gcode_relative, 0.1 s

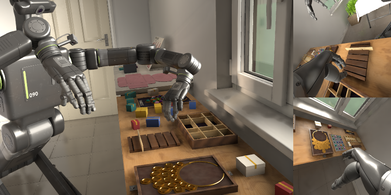R 486 -130 258, 0 0 -100, 100 0 0, 96, tips 15 -12 123, 21 106 124, 4 106 125, -13 107 122, -28 104 102. L 536 263 94, 0 -8 -100, 3 100 -8, 13, tips 15 -33 124, 24 -61 126, 6 -61 125, -10 -40 64, -22 -40 58. Base. Camera 1087 -566 466, -60 75 -28, 79 61 -8

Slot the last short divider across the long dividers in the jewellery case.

T1 G91 G1 X0.0 Y-0.3 Z0.0
T2 G91 G1 X-16.4 Y-18.0 Z-0.9 A0.3 B-0.2 C-7.9 S13.3
